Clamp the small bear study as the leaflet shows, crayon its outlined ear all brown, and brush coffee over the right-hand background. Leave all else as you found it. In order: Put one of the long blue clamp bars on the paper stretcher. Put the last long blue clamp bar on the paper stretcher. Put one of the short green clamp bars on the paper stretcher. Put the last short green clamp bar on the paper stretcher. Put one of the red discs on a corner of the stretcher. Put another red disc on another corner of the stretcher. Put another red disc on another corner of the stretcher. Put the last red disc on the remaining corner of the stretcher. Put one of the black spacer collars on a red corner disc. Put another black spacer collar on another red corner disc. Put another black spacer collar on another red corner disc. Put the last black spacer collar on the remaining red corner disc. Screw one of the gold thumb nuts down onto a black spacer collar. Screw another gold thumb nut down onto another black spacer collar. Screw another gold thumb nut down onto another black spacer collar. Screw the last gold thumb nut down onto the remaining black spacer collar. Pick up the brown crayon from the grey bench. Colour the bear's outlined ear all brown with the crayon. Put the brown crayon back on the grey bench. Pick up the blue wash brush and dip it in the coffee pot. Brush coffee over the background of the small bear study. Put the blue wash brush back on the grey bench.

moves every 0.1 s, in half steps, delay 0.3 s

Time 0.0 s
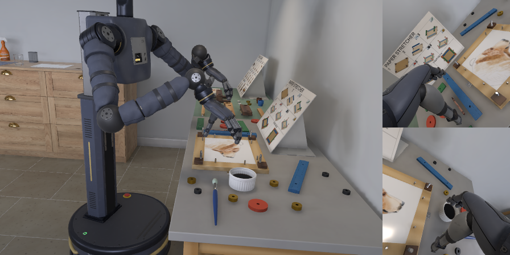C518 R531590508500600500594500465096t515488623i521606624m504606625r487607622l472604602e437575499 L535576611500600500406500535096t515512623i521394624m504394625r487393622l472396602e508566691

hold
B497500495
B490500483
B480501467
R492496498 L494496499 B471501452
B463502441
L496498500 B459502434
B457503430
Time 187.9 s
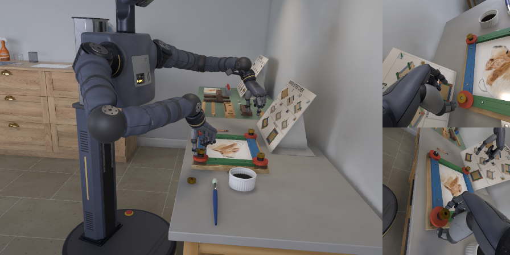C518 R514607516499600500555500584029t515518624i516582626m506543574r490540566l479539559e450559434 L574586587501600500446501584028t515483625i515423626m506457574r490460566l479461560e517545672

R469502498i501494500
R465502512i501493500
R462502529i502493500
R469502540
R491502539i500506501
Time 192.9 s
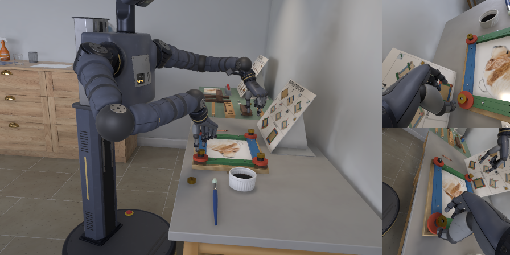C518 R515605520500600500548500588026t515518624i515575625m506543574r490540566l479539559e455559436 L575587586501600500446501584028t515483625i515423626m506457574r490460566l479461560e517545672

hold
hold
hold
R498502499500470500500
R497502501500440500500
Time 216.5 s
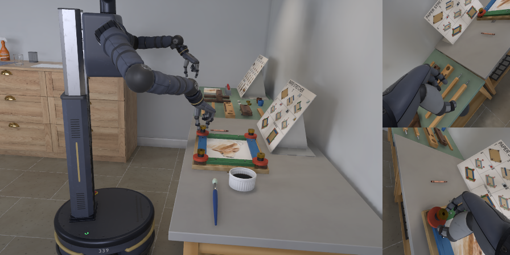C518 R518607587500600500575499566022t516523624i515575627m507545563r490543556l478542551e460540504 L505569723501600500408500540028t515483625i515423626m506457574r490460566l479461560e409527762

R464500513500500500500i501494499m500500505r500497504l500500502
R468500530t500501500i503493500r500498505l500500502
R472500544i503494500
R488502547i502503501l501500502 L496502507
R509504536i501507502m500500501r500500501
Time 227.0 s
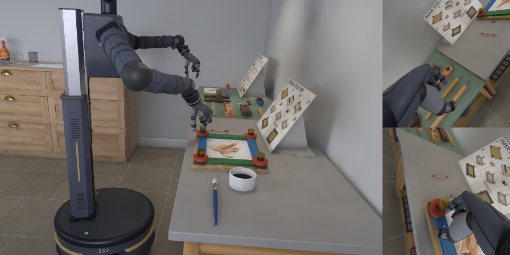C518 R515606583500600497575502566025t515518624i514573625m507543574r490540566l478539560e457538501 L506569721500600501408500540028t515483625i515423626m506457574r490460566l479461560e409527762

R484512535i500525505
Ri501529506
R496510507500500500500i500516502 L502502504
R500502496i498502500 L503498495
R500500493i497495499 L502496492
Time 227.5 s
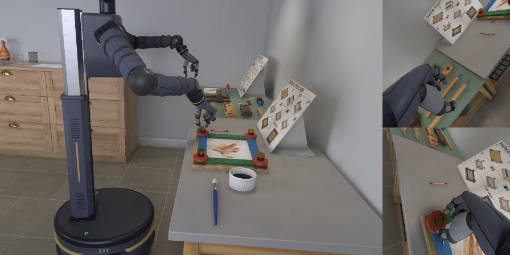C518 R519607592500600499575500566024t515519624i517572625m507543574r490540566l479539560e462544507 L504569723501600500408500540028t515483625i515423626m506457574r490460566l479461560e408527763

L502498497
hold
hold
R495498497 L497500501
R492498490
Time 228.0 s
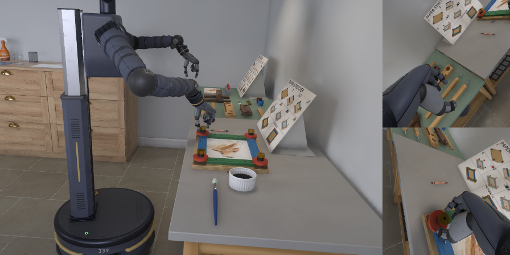C518 R519608591500600500575500566026t515518624i515576625m507543574r490540566l479539560e462544507 L505569722501600500408500540028t515483625i515423626m506457574r490460566l479460560e409527762

R493498484
R497498482
R498500476
R494500471
R487500471i501497500
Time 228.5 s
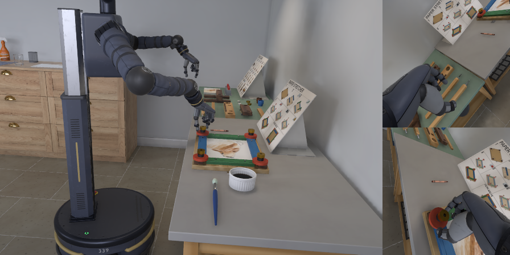C518 R518608589501600500575500566026t515518624i515576625m507543574r490540566l479539560e460543505 L504569722501600500408500540028t515483625i515423626m506457574r490460566l479461560e409527762

R476500481
R471502494i501495500
R468502507 L499500502
R469502521i502493500
R469498533i503492500
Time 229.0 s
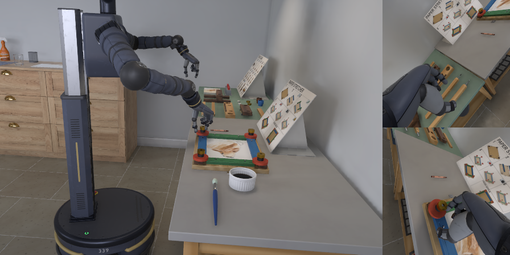C518 R516608582501600500576500565028t515518624i514579625m507543574r490540566l479539560e457538501 L505569722501600500408500540028t515483625i515423626m506457574r490460566l479461560e409527762

R473486542502488504500i503492500
R482472550502480504500i503495500 L496500507
R529476545500478500500i501503501
R564492538500480500500i500504500e551518535
R553518517502500501500i499505500
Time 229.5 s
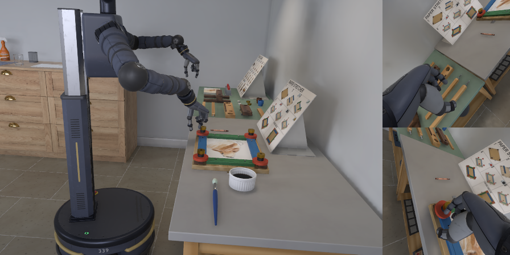C518 R510606586500600500574500567022t515518624i516569625m507543574r490540566l479539560e455538500 L505569722501600501408500540028t515483625i515423626m506457574r490460566l479461560e409527762

R521532496502522501500 L503500495
R498524492500520500500i499502500
R497506498499508497500
hold
hold
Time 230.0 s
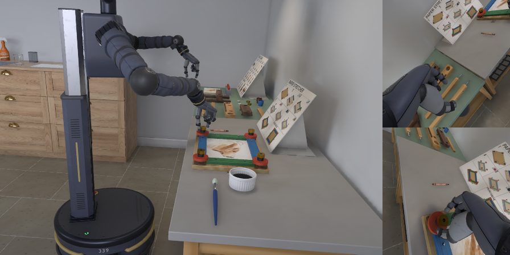C518 R520608592499600500574500567025t515519624i516575625m507543574r490540566l479539560e463543507 L505569722500600500408500540028t515483625i515423626m506457574r490460566l479460560e409527762

hold
hold
R497500498499470502500
R497502498499438502500
R503500499500428500500
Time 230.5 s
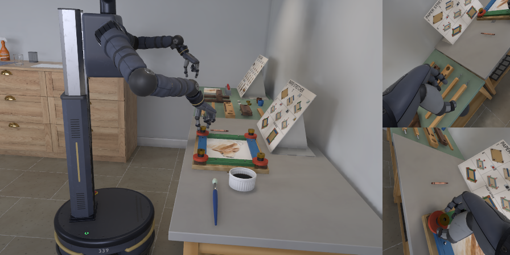C518 R520608592501600500575500566025t515519624i515575625m507543574r490540566l479539560e462544507 L505569722501600500408500540028t515483625i515423626m506457574r490460566l479461560e409527762

R503500499501434498500 L500500500
R502498501503466499500
R499498502502500501500
R499498502500510500500
hold
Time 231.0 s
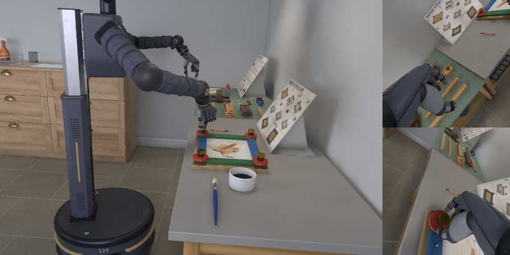C518 R519609591500600500534500594025t515519624i515575625m507543574r490540566l479539560e466540507 L505569722501600500408500540028t515483625i515423626m506457574r490460566l479461560e409527762

hold
hold
hold
Rt500505500i500496500
hold
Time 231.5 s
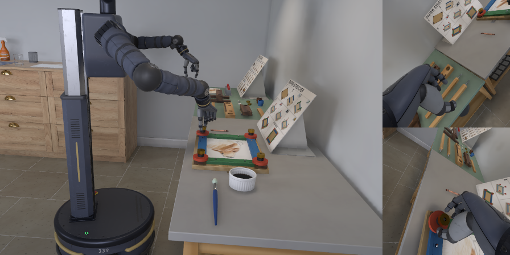C518 R519608592500600500538500593025t515519624i515575625m507543574r490540566l479539560e466540507 L504569722501600500408500540028t515483625i515423626m506457574r490460566l479461560e409527762

Rt500505500i500496500
Rt500504500i500496500
Rt500504500i500496500
Rt500499500i500496500
Ri500496500
Ri500496500
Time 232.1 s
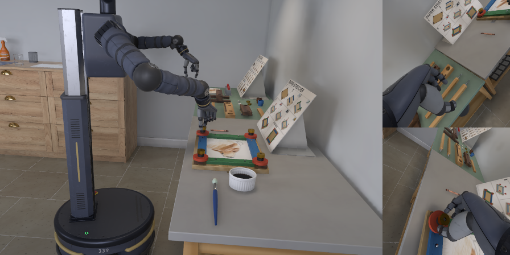C518 R519608592500600500538500593018t515524624i515570625m507543574r490540566l479539560e466540507 L504569722501600500408500540028t515483625i515423626m506457574r490460566l479461560e409527762

Ri500495500
Rt500507499i500495499
Rt501517496i502486495m500500497r500501498l501500498
R499500497t502518495i503484494r500500497
R499500497500512500500t501515497i502486496m500500497l501500497
R499500497500532500500t502513497m500500497r500500497l501500497
R499500497500544500500t502515496i502484495m500500497r500500497
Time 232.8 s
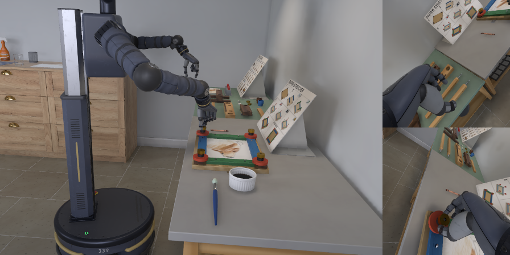C518 R519608592500600500538500593014t515525624i515565625m507543574r490540565l479539559e466540507 L504569722501600500408500540028t515483625i515423626m506457574r490460566l479461560e409527762

R501500498500548500500t504518495i502481493m500500497r500500497l500500498
R501500498500550500500t506521494i503478492m500500497r500500497l500500498 L501500498
R501500498500550500500t508524493i504475491m500500497l500500498
R499500497500550500500t509527491i505474489m500500497r500501497l500501498
R498500499500550500500t509530489i504471487m500500497l500501498
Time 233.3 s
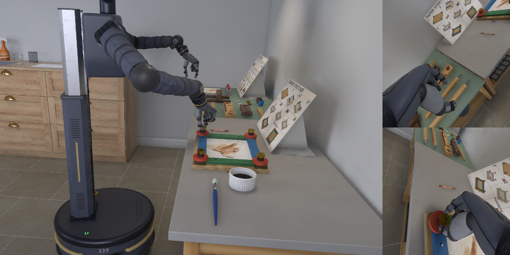C518 R519608592500600500562500579013t511526624i516565625m507544568r490540561l479539555e464541506 L504569723501600500408500540028t515483625i515423626m506457574r490460566l479460560e409527762

R497500501500550500500t510529489m500501498
R498500499500550500500i504472488m500501498r500501499l500501499
R498500499500550500500t513528489e507530523
R498500499499550502500
R498500499499550502500t515528489i504473488r499501499l500501499
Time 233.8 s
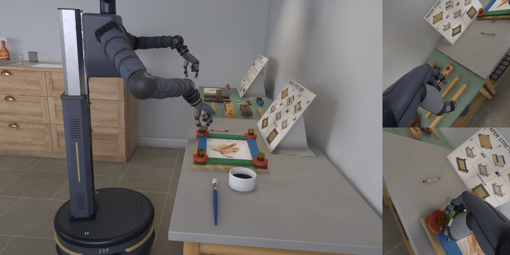C518 R520608591500600500590500543010t509528623i518563625m507544564r490541557l479540552e462548508 L505569722501600500408500540028t515483625i515423626m506457574r490460566l479461560e409527762

R498500499499550502500
R497500501497542501500
R497500501498530499500
R497500501500522500500t516529489i504473489r500501500
R497500501499518502500
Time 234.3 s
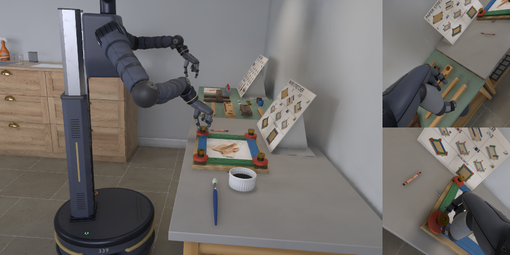C518 R520608591500600501600500499011t509528623i516563625m507545563r490542556l478542551e463557516 L505569722501600500408500540028t515483625i515423626m506457574r490460566l479461560e409527762

R497500501499518502500t517529489
R498500503500516500500t517529489i501472487 L499500502
R500500504500524500500
R498500503501538503500t519529488
R497500501499536502500t520530488i503473488
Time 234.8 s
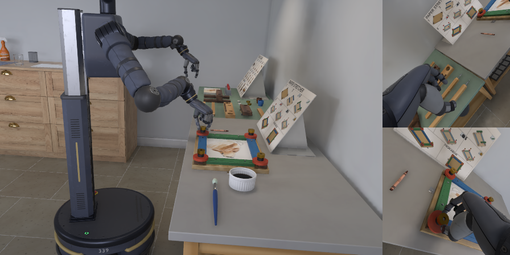C518 R519608591500600500597499478010t509529623i520563625m507545563r490543556l478542551e464562521 L505569722501600500408500540028t515483625i515423626m506457574r490460566l479461560e409527762

R497500501499520502500
Ri505476490e507500509
hold
hold
R508498518501502498500t508514496i502487496
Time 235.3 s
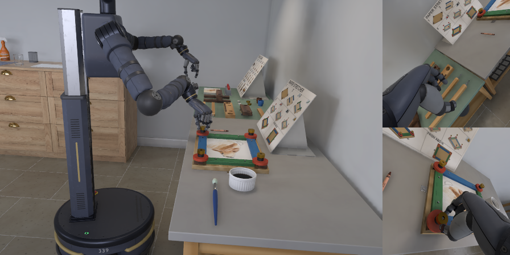C518 R519608590500600499589500455009t513529623i515562624m507545563r490543556l478542551e465567527 L504569722501600500408500540028t515483625i515423626m506457574r490460566l479461560e409527762

R511498525503506499500t501500500i499500500 L501500503
R511498525503500499500t501499500i500501500
R508498521503486499500t504498500i500502500
R506500510500454500500t504499499i500501499
R500500500500422500500t502493500i500507500m500499503r500499502l500499501
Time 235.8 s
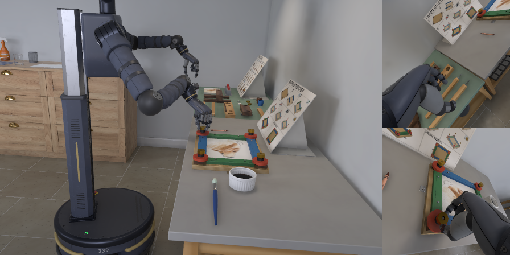C518 R519608590500600499588500452010t510529623i515564625m507545563r490543556l478542551e467567529 L504569722501600501408500540028t515483625i515423626m506457574r490460566l479460560e409527762

R499500495500404500500t501491501i500508501m500499506r500497503l501497503e480430416 L500498493
R498500496501400498500t501492501i500507501r500498506l500499504
R499500502503400499500t500497501m499500506r500499504l501499503
R499498502502402501500m499500506r500500503l501500505
R500498500501410498500t500501500r500500502e510432468 L501500503
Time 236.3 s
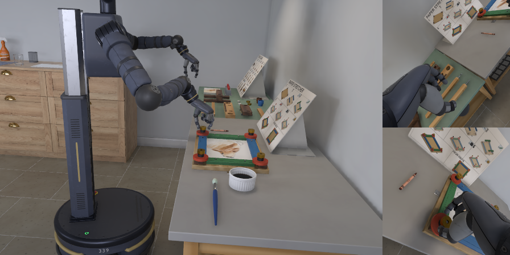C518 R520608593500600499600500500022t515521624i515571625m507544566r490541558l478540552e465558518 L504569723501600500408501540028t515483625i515423626m506457574r490460566l479461560e409527762

R501498498503420499500r500500502l500500504
R501498498503426499500r500500502l500500502
R501498498503430499500m500500501r500500502
R503498499501430498500r500500502
R502496501503450499500
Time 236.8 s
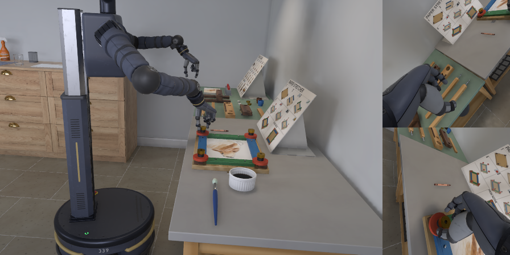C518 R520609593501600499566500575026t515518624i515575626m506543573r490540563l479539558e465541507 L505569722501600500408500540028t515483625i515423626m506457574r490460566l479461560e409527762

R501496503502486501500 L497500501
R499498502500508500500 L497500501
R499500502
hold
Rt501501500
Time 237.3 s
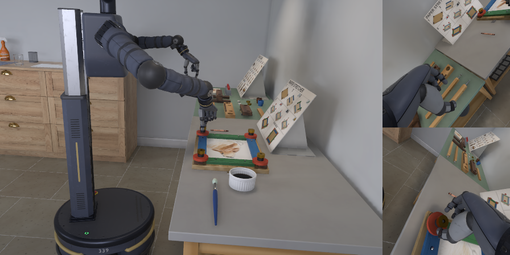C518 R520608593501600501525499597026t515518624i515575626m506543574r490540566l479539559e469538509 L505569722501600500408500540028t515483625i515423626m506457574r490460566l479461560e409527762

hold
Rt501500500i500494500
hold
Ri500494500
Ri500494500
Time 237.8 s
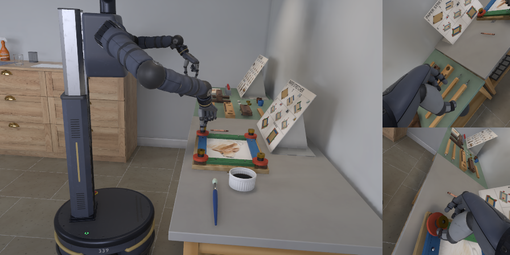C518 R520608593501600500528499596027t515517624i515575626m506543574r490540566l479539559e469538509 L504569722501600500408500540028t515483625i515423626m506457574r490460566l479461560e409527762

Ri500494500
Ri500494500
Rt500501500i500493500
Ri500493500
R499500497500502500500i501493500 L501500498
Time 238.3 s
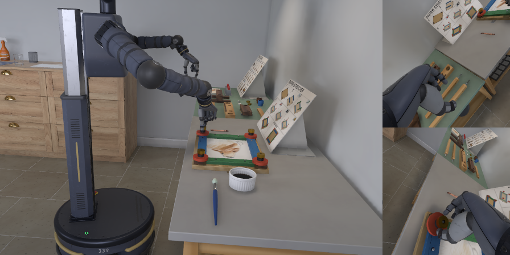C518 R520608593501600500528499596022t515517624i515565626m506543574r490540566l479539559e469538509 L504569722501600500408500540028t515483625i515423626m506457574r490460566l479461560e409527762

Ri501493500
R500500500t501508499i501492497
Rt502520496i504481491m500500497r500500498l500500498
Rt503531492i506472485r500500497
Rm500500497l501500497
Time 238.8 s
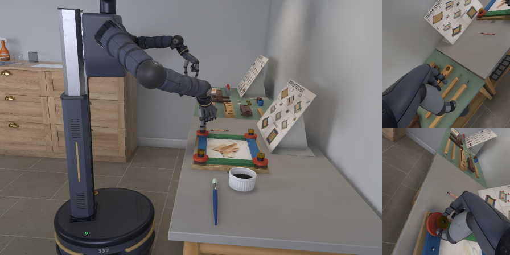C518 R520608593502600501529499596019t514517624i516559627m506543574r490540566l479539559e469538508 L505569722501600500408500540028t515483625i515423626m506457574r490460566l479461560e409527762

R498500496500510500500t503528493i503473488m500500497r500500497
R496500488500530500500t505531491i506471486m500500497r500500497l501501498
R495500485500538500500t506532490i506469484m500500497l501501498
R496500488500530500500t507529491m500500497r500500497l500500498
R495500492499520502500t508527492m500500497l500500498 L498498499
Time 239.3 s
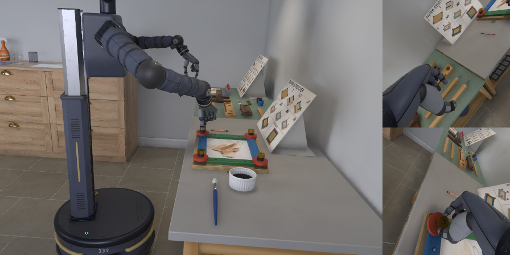C518 R520608593501600500534499594015t513521624i516558626m506543570r490540562l479539556e469538508 L505569722501600500408500540028t515483625i515423626m506457574r490460566l479461560e409527762

R494500494499516502500
R494500494499516502500m500500497r500501498l500501498
R494500494497518501500
R494500494497518501500
R498498499500498500500t512526492m500501498r500501499l500501499
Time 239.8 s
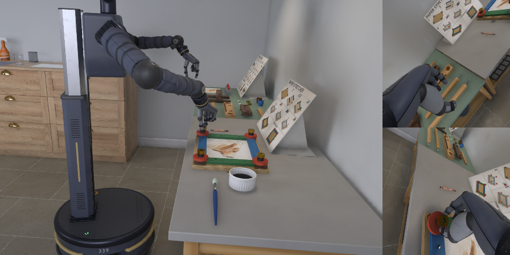C518 R520608592502600501553498585013t510524623i516560626m506544566r490540559l479540553e466538506 L505569723500600500408500540028t515483625i515423626m506457574r490460566l479461560e409527762

hold
hold
Rr499501499l500500499
hold
Rt511526492i505471487
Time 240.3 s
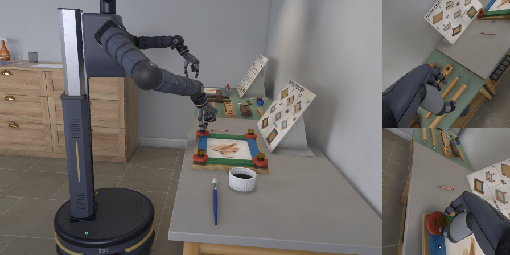C518 R521608592502600501558498582013t511524624i517559626m506545563r490542557l478542551e465539506 L505569722500600500408500540028t515483625i515423626m506457574r490460566l479460560e409527762

Rt509518495i503477490m500500501r500501500
Rt507506501i500499500m500500502r500500501
Rt504487503i498528501m500499504r500499502l501499502
Rt501471501i497539499m500500506r500499505l501499503
Rt501467498i498534498m500499505r500498508l501497506
Ri500522495m500500506l501498506
Rt501489497m500500505r500499505
R500500500i500506498m500500504l500500503
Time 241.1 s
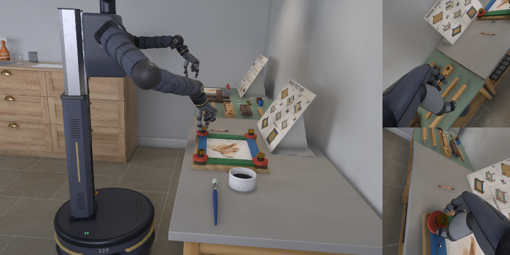C518 R520608592502600501558499582037t515511627i516583628m506544567r490541558l478541552e465539506 L505569722501600500408500540028t515483625i515423626m506457574r490460566l479460560e409527762

hold
hold
hold
R500498500t500514502i500485502
R500496500t500517500i500482497
R500498500t500515497i500484495
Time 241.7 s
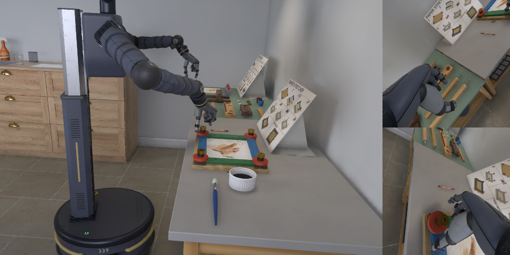C518 R520608592502600500558499582072t515488623i515605623m506544574r490540566l479539560e465539506 L505569722501600500408500540028t515483625i515423626m506457574r490460566l479461560e409527762

Rt500511491i500487484
R500494500t501512484i501489486
R502482501500502500500t501510486i501490490
R516468512500518500500t501511491i501490497
R531462523500536500500t500510497i501489500
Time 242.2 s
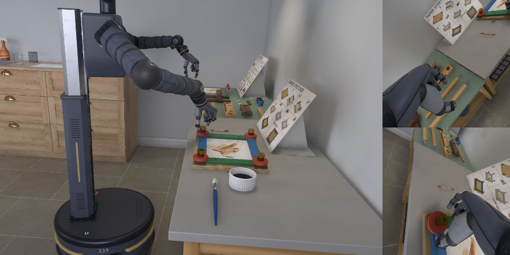C518 R520608592502600500558499582038t515509618i515580614m506544574r490540566l479539560e465539506 L505569722501600500408500540028t515483625i515423626m506457574r490460566l479461560e409527762

R537472531500548500500t501512499i501495500
R541486533500554500500t501507500i501498500
R541496533502556501500t500499499i501496498m500500499r500500499l500500499
R539498532500556500500t500495500i500497500m500500501r500501500l501500500
R534502532500554500500t500501500
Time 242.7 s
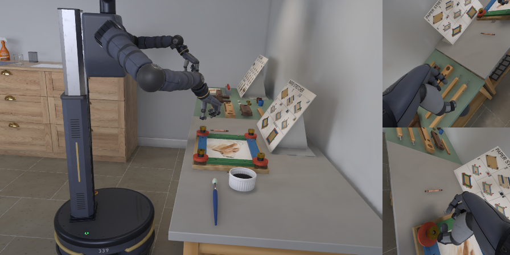C518 R526601597501600500578499562014t517526607i517567608m506544574r490540566l479539560e469541510 L505569722501600500408500540028t515483625i515423626m506457574r490460566l479460560e409527762

R530504532500554500500t500503500m500500501l500500501
R528506531498556499500t500504500e532536571
R525508531498556499500t500503498i500496498m500500499r500500499l500500499e532530575
R524510530500554500500t501508497i502491496m500500497r500500497l501500497
R520510528500554500500t500501500i500501500m500501500r500499500l501500500
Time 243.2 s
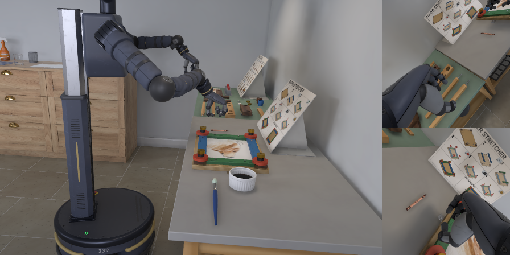C518 R536601606501600501599499515012t517527606i518565608m506543575r490541566l479539560e477553525 L505569722501600500408500540028t515483625i515423626m506457574r490460566l479460560e409527762

R519510527500556500500m500500501r500500501l500500501
R517512526500556500500t500497502
R512512526497554501500
R511514525497554501500
R507514523500554500500e511506579
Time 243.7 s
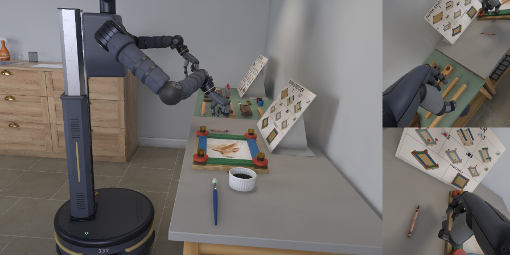C518 R542603614501600501593499464008t517530606i518564607m506544574r490540566l479539559e484561546 L505569722501600500408500540028t515483625i515423626m506457574r490460566l479461560e409527762

R506514522500554500500e509502575
R504514521500556500500e504500579
R501518522500556500500e500498579
R498520522500554500500
R497520521500554500500
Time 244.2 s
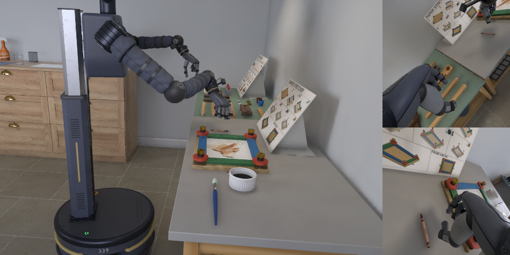C518 R544607620501600500563500423009t517529606i518565608m506543574r490540566l479539560e486564568 L505569722501600500408500540028t515483625i515423626m506457574r490460566l479461560e409527762

R491522518500554500500
R491524515500552500500e504474560
R490528513500544500500e507470546
R494526510500532500500e505472535
R495516504500518500500
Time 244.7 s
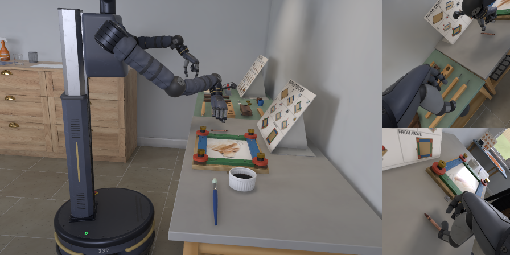C518 R543613625500600500517500401009t517529606i518565608m506543574r490540566l479539560e485562589 L505569722501600500408500540028t515483625i515423626m506457574r490460566l479461560e409527762

R499504502
hold
hold
hold
hold
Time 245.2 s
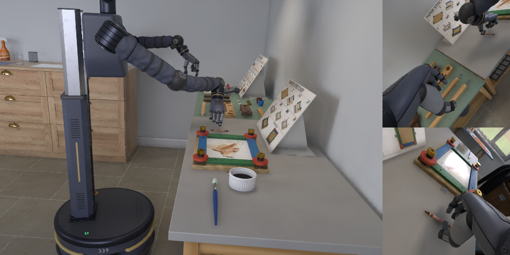C518 R542617627500600500496500400009t517529606i518565608m506543574r490540566l479539560e486557597 L505569722501600500408500540028t515483625i515423626m506457574r490460566l479461560e409527762

R501500498
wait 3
R500518500502498501500
R498536499e500498504
R498542499500498500500e502494508
R501536498e500492512
R500522500
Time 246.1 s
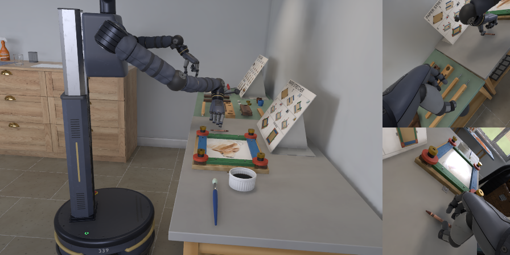C518 R542620627500600501497500400009t517529606i518565608m506543574r490540566l479539560e486557598 L505569722501600500408500540028t515483625i515423626m506457574r490460566l479461560e409527762

hold
hold
hold
Rt500504500i500496501
Rt500505500
Ri500496501
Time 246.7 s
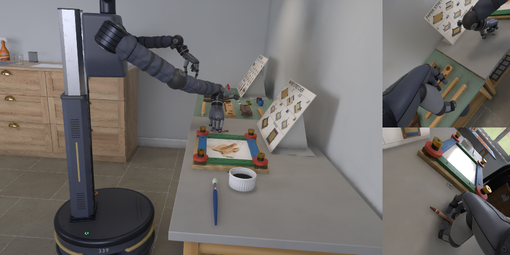C518 R542626627500600500498500400009t517530606i518565607m506543574r490540566l479539560e486556600 L505569722501600500408500540028t515483625i515423626m506457574r490460566l479461560e409527762

Ri501495500
Rt500501500i501495500
Rt500501500i501495500
Rt500502500i500495500
Rt500503500i500496500
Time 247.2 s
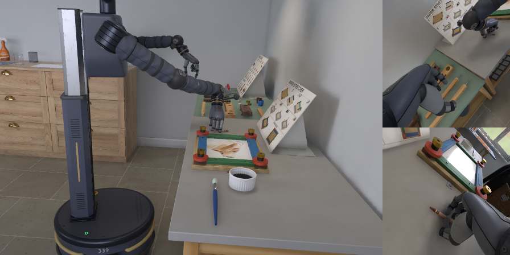C518 R542626627500600500498500400001t518535606i518559608m506543574r490540566l479539560e486556600 L504569722501600500408500540028t515483625i515423626m506457574r490460566l479461560e409527762

Rt500501500i500500501
Rt500500498i500499499
R500500500t501502498i501497498m500500497r500500498l500501498
R500494500r500500497l501500497
R501484498t500503499i500497499m500500497l501500497
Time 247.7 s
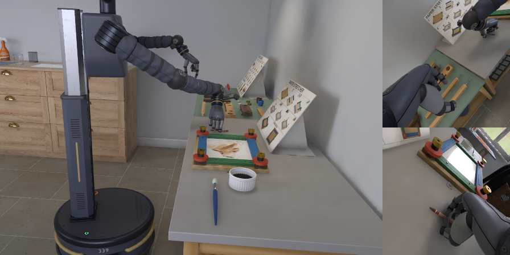C518 R542626627500600500498500400000t517536607i519555608m506543574r490540566l479539560e486556600 L504569722501600500408500540028t515483625i515423626m506457574r490460566l479461560e409527762

R503474490501496498500t500504499i500496499m500500497r500500497l501501498e516496465
R506470474501492498500t500504498i500496498m500500497r500500497l500500498
R514468438503480499500t500505498i501495497m500500497l500500498
R520468405504468498500t500506498i501494497m500500497r500500497l500500498
R520472381505460496500m500500497l501501498e506506338
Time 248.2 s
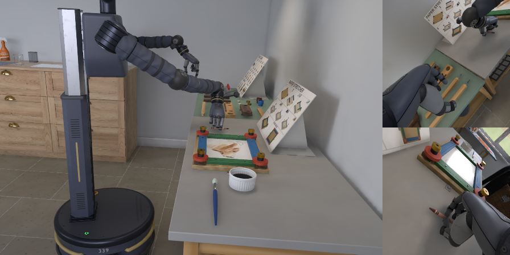C518 R542622626501600500500500400000t518536606i519554608m506543570r490540562l479540556e488556596 L505569723501600500408501540028t515483625i515423626m506457574r490460566l479461560e409527762

R516474372505456496500m500500497r500501497l501501498e494492334
R512478370505456496500m500500497l500501498e481482337
R508480370504456493500e466474342
R503482369506454494500e448470348
R497484368505454496500i501493496m500501499r500501499l500501499
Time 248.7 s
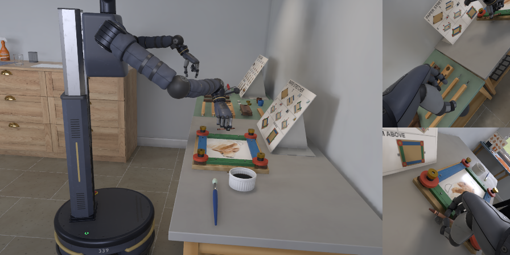C518 R547615601503600504528503404000t517537606i519554608m507543565r490541559l479540553e490557560 L505569722501600500408500540028t515483625i515423626m506457574r490460566l479461560e409527762

R493486368506456494500
R488488367506456494500
R483492369504454493500m500501500r499501499
R477494370504454493500
R472500371506456494500
